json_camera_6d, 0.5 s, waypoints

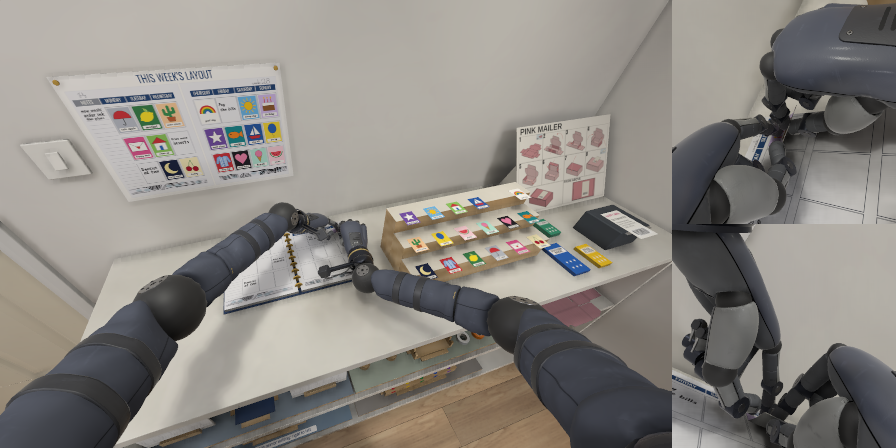R 16 26 829, -21 -2 98, -4 -100 -3, 0, tips 16 41 123, 17 52 125, 6 45 63, -10 43 56, -22 41 51. L -44 58 830, 7 69 72, -55 63 -55, 0, tips 33 -78 95, 30 -118 118, 6 -41 64, -10 -37 59, -22 -38 54. Base. Head -9 42. Camera 605, 0 -74 -67
{"right": {"position": [0.016, 0.026, 0.829], "rotation": [-0.977, 0.044, -0.211, -0.039, -0.999, -0.025], "gripper": 0.000, "thumb": [0.016, 0.041, 0.123], "index": [0.017, 0.052, 0.125], "middle": [0.006, 0.045, 0.063], "ring": [-0.010, 0.043, 0.056], "little": [-0.022, 0.041, 0.051]}, "left": {"position": [-0.044, 0.058, 0.830], "rotation": [0.830, 0.360, -0.425, -0.553, 0.629, -0.547], "gripper": 0.000, "thumb": [0.033, -0.078, 0.095], "index": [0.030, -0.118, 0.118], "middle": [0.006, -0.041, 0.064], "ring": [-0.010, -0.037, 0.059], "little": [-0.022, -0.038, 0.054]}, "base": [0.000, 0.000, 0.000], "head": [-0.155, 0.735]}

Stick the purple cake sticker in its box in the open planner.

{"right": {"position": [0.016, 0.026, 0.831], "rotation": [-0.977, 0.043, -0.209, -0.039, -0.999, -0.022], "gripper": 0.000, "thumb": [0.016, 0.037, 0.124], "index": [0.016, 0.056, 0.125], "middle": [0.006, 0.045, 0.063], "ring": [-0.010, 0.043, 0.056], "little": [-0.021, 0.041, 0.052]}, "left": {"position": [-0.053, 0.072, 0.838], "rotation": [0.838, 0.361, -0.410, -0.546, 0.587, -0.598], "gripper": 0.000, "thumb": [0.032, -0.078, 0.095], "index": [0.022, -0.085, 0.126], "middle": [0.006, -0.041, 0.064], "ring": [-0.010, -0.037, 0.059], "little": [-0.022, -0.038, 0.055]}, "base": [0.000, 0.000, 0.000], "head": [-0.154, 0.735]}
